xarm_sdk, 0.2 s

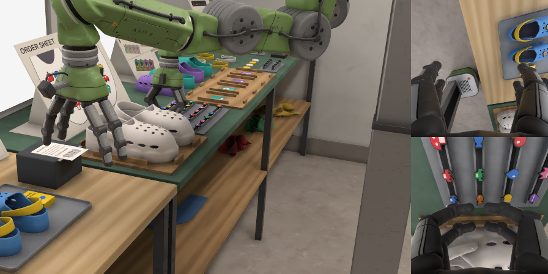R 556 -143 32, 0 14 -99, -100 1 0, 14, tips 18 -15 130, 18 15 131, -18 15 130, -18 -15 130. L 414 594 227, 0 0 -100, 97 -26 0, 126, tips 18 74 147, 18 -74 147, -18 -74 147, -18 74 147. Base. Camera -87 1448 626, 28 -89 -36, -95 -32 4
right.set_servo_cartesian([556.1, -143.0, 32.4, -179.9, 8.0, -90.8])
right.set_gripper_position(93)
right.move_thumb(18.3, -15.1, 130.5)
right.move_index(18.4, 14.7, 130.7)
right.move_middle(-18.4, 15.1, 130.5)
right.move_ring(-18.4, -14.7, 130.2)
left.set_servo_cartesian([413.7, 593.7, 227.4, 179.9, 0.3, 74.8])
left.set_gripper_position(850)
left.move_thumb(18.4, 74.0, 146.6)
left.move_index(18.4, -74.1, 146.5)
left.move_middle(-18.4, -74.1, 146.5)
left.move_ring(-18.4, 74.1, 146.5)
base.move(0.0, 0.0, 0.0)

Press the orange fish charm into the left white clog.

right.set_servo_cartesian([555.6, -142.7, 28.7, -179.8, 8.0, -90.8])
right.move_thumb(18.3, -15.1, 130.0)
right.move_index(18.4, 15.0, 130.3)
right.move_middle(-18.4, 14.8, 130.3)
right.move_ring(-18.4, -14.9, 130.3)
left.set_servo_cartesian([413.9, 593.7, 227.2, 180.0, 0.3, 74.8])
base.move(-0.1, -0.1, 0.0)
